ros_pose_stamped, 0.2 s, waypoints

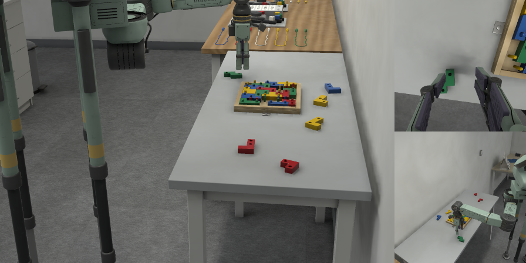R 664 251 66, 0 0 -100, -24 -97 0, 57. Base. Camera 44 -1704 662, 21 90 -39, 97 -23 -2
pose: {position: {x: 0.6638, y: 0.2513, z: 0.0660}, orientation: {x: 0.993, y: -0.121, z: 0.002, w: 0.001}}
gripper: {position: 0.0570}
base: {forward: 0.0000, left: 0.0000, turn_left: 0.000}

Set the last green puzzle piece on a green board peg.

pose: {position: {x: 0.6496, y: 0.2845, z: 0.0640}, orientation: {x: 0.995, y: -0.104, z: 0.002, w: 0.001}}
base: {forward: 0.0006, left: -0.0004, turn_left: 0.001}
